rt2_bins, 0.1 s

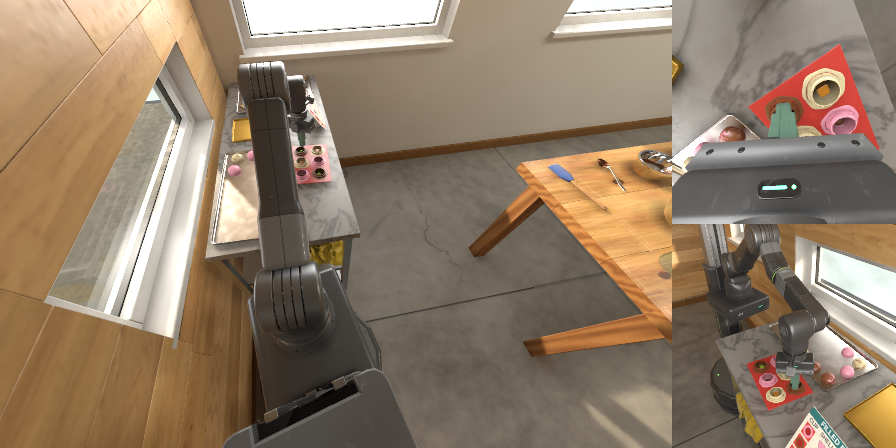R 750 -210 55, 0 1 -100, -71 -71 -1, 0. Base. Camera -100 -28 692, 52 -21 -83, -37 -93 0

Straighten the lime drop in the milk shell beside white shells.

0 125 132 128 128 128 128 255 128 128 128
